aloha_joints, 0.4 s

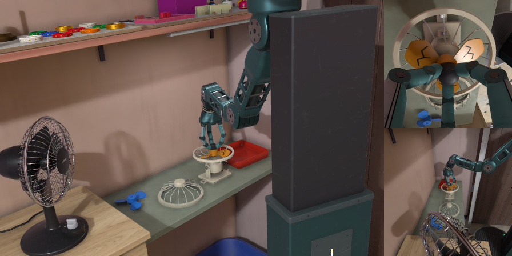R joints -1 29 72 -6 -68 -169, 580 -3 927, -12 2 -99, -98 17 12, 22, tips 0 -18 151, 17 10 151, -17 10 152. Torso joints 798. Base. Camera -799 524 1549, 89 -29 -34, -33 -94 -9
[-0.010, 0.498, 1.264, -0.108, -1.191, -2.944, 0.15, 0.000, -0.018, 0.151, 0.017, 0.010, 0.151, -0.017, 0.010, 0.152, 0.798, 0.000, 0.000, 0.000]

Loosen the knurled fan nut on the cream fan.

[-0.010, 0.501, 1.260, -0.113, -1.194, -2.933, 0.10, 0.000, -0.019, 0.151, 0.017, 0.010, 0.151, -0.017, 0.010, 0.152, 0.799, 0.000, 0.000, 0.000]
